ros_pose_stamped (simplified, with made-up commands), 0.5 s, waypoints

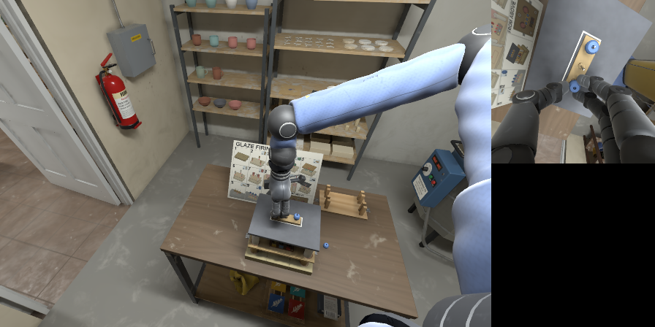R 561 -252 241, -2 -3 -100, -99 16 2, 7, tips 0 -17 176, 15 15 178, -15 10 177. Base. Camera 137 -28 906, 71 -18 -68, -25 -97 0
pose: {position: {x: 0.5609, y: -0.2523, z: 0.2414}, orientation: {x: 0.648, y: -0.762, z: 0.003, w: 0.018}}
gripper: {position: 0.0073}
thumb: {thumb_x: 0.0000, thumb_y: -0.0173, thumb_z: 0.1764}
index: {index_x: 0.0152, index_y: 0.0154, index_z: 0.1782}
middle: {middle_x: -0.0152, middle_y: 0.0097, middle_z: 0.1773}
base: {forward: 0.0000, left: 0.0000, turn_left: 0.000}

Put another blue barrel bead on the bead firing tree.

pose: {position: {x: 0.5609, y: -0.2523, z: 0.2334}, orientation: {x: 0.648, y: -0.761, z: -0.005, w: 0.015}}
gripper: {position: 0.0000}
thumb: {thumb_x: 0.0000, thumb_y: -0.0080, thumb_z: 0.1729}
index: {index_x: 0.0152, index_y: 0.0063, index_z: 0.1751}
middle: {middle_x: -0.0152, middle_y: 0.0057, middle_z: 0.1763}
